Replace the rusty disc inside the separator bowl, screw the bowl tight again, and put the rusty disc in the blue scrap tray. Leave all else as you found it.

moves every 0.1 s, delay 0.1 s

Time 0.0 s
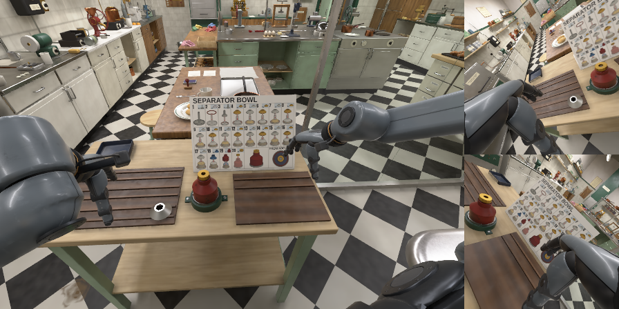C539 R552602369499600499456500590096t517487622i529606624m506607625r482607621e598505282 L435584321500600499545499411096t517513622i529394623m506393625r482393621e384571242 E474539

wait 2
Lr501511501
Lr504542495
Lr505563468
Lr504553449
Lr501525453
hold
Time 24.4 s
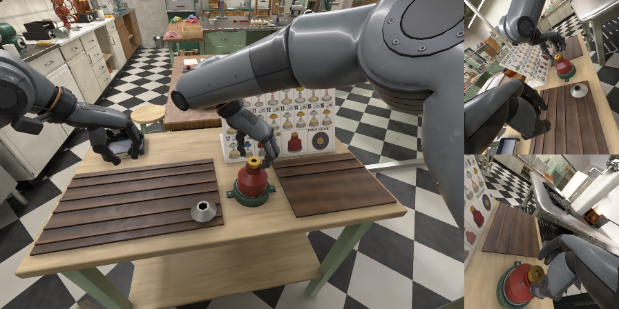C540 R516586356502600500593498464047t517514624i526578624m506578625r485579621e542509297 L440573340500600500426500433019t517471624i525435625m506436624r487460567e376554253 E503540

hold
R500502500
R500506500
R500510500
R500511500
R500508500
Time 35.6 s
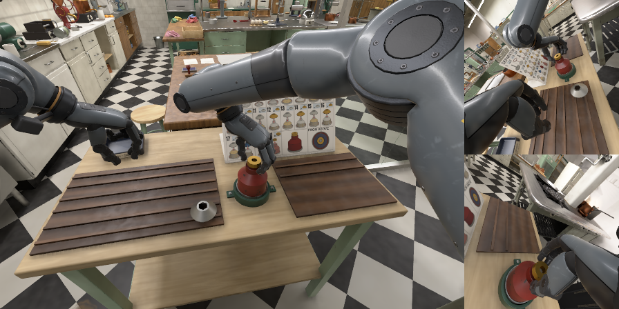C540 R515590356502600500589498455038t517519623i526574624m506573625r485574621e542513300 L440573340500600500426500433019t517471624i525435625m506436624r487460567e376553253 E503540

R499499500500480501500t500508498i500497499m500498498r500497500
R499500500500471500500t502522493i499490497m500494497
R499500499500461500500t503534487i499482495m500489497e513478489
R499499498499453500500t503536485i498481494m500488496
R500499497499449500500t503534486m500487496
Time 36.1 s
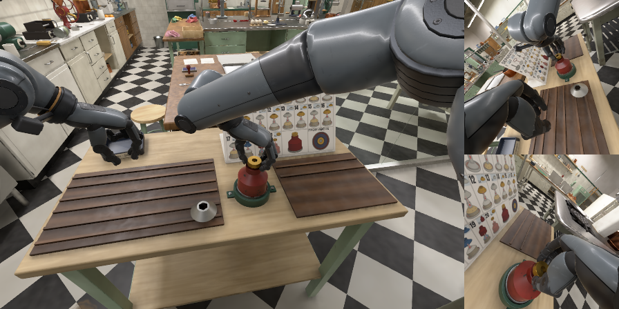C540 R515591356501600499600499507028t518526622i526570624m506573624r485569621e547507297 L440573340500600500426500433019t517471624i525435625m506436624r487460567e376554253 E503540

R502499497500449501500t503536485i498478493m500483495r500496500e533479484
R503499497500450501500
R503499497499450500500
R503499498499449500500e546494485
R504500498499449501500 L502499500
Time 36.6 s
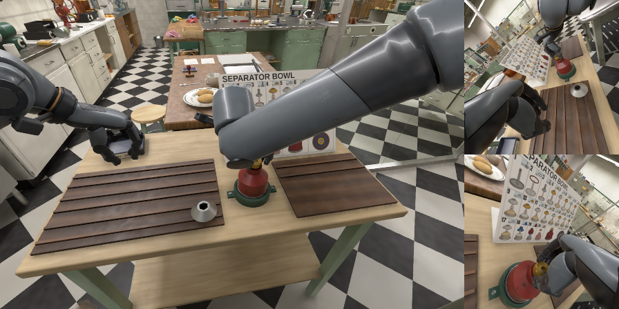C540 R515590355502600499551500586028t517526623i526569624m506572625r486565621e566497289 L440573340500600500426500433019t517471624i525435625m506436624r487460567e376554253 E503540

R505500498499449501500e549506485
R505500499499450501500
R505500499499455501500e542518492
R505500500499460501500e531515494
R506500501499464501500e515507495
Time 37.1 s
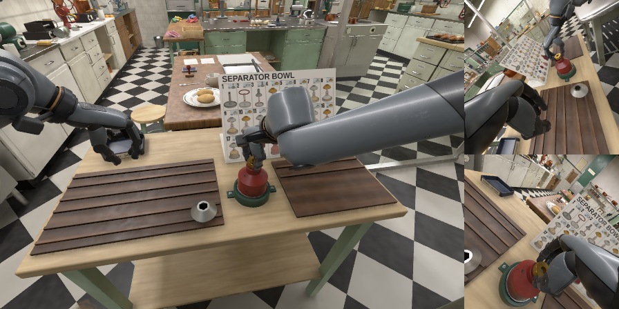C540 R515590354502600499463501593028t517526623i526569624m506572625r486565621e589501283 L440573340500600500426500433019t517471624i525435625m506436624r487460567e376553253 E503540

R505500501499467501500e511508498 L500500499
R504501502500469500500e518522505
R504501503499469500500e524538511
R505501503498466500500e524550516
R504501503498463500500e516554519
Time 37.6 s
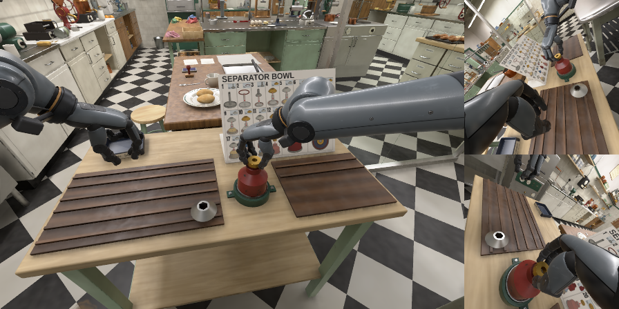C540 R515590354502600500415501552028t517526623i526569624m506572625r486565621e599512285 L440573340500600500426500433019t517471624i525435625m506436624r487460567e376554254 E503540

R504501504499459500500e504549521
R504501504499454500500
R504501504498451500500
R503501504498450500500
R502501504498449500500e456517530
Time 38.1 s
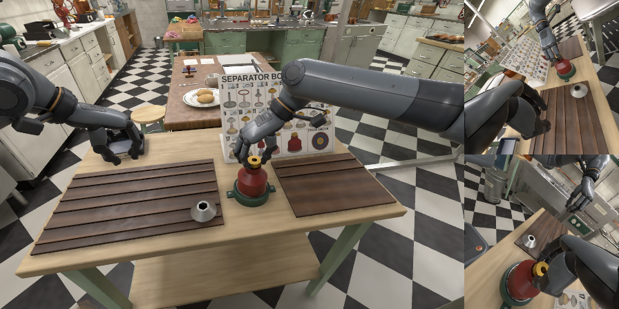C540 R516590354501600500404501471028t517527623i526569624m506572625r486565621e598535297 L440573340500600500426500433019t517471624i525435625m506436624r487460567e376554253 E503540

R501501504498448499500e449509526
R500501504499449499500e447503521
R499501504499449499500e447501515
R499501503499451499500e451501511
R498501502499453499500e454488505
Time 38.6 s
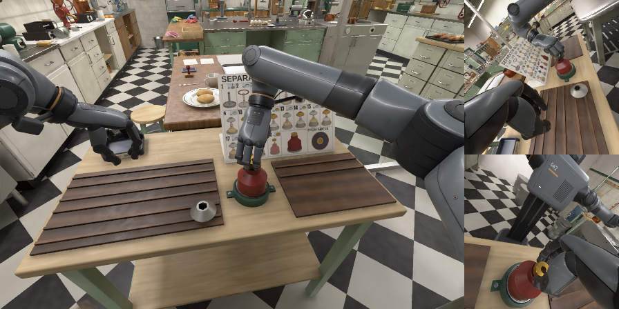C540 R516590356501600500470500404027t516527623i526569624m506572625r486565621e572540309 L440573340500600500426500433019t517471624i525435625m506436624r487460567e376553253 E503540

R497501501499455499500e454470498
R497501501500459499500e460468494 L499500500
R498500500500464500500e472477495
R498500500499473500500
R498499499499482499500e491493497
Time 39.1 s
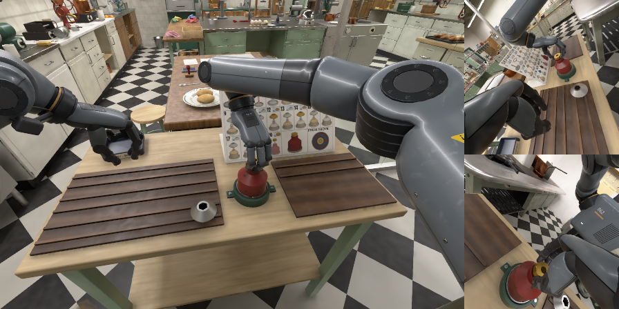C540 R516590356501600499544499410027t516527623i526569624m506572625r486565621e552528308 L440573340500600500426500433019t517471624i525435625m506436624r487460567e376554253 E503540

R498499499500491499500
R498499499500497500500
Rt506536484m500483494
hold
hold
Re495494497
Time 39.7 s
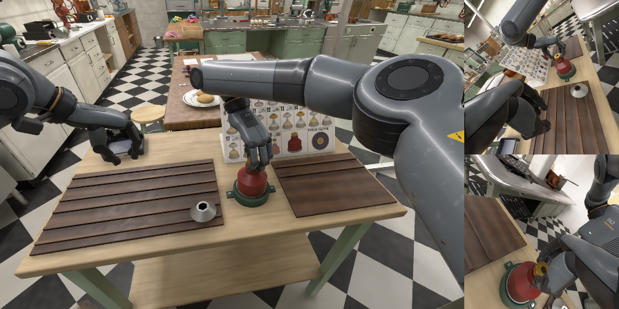C540 R516590356501600499555499417027t517527623i526569624m506572625r486565621e550527307 L440573340500600500426500433019t517471624i525435625m506436624r487460567e376554253 E503540

Re490489495
Re488489494
Rt504534486i498480494m500484495e486490494
R499499498500501500500t502517495i499490498m500492498
R499499498501502500500t499500500i500501500m500499500
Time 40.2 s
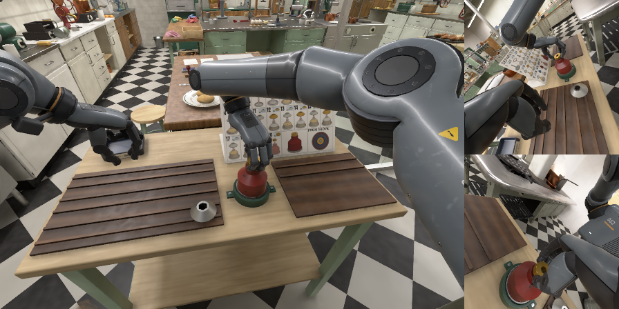C540 R516590356501600499555498417027t517527623i525569624m506572625r486565621e545522305 L440573340500600500426500433019t517471624i525435625m506436624r487460567e376554253 E503540

R499500499500505500500t500499500m500501500r500501500
R500500499500509500500t500499500i500501500m500502500r500502500e506507504
R500500499500517500500t500499500i500502500m500502500r500503500
R500500499500526500500t500498500i500503500m500503500r500504500
R501500500500536500500t500491500i501507500m500505500r499511500e518508504
